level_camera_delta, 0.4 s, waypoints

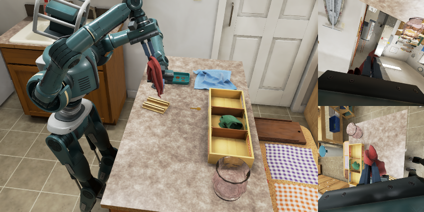R -21 513 940, 35 87 -36, -94 33 -11, 7. L 12 653 937, -1 1 -100, 100 9 -1, 4. Base. Camera 900, 1 62 78, 100 -1 0

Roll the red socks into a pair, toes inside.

R475511499505501500499 L500500500504494577496 B500500500
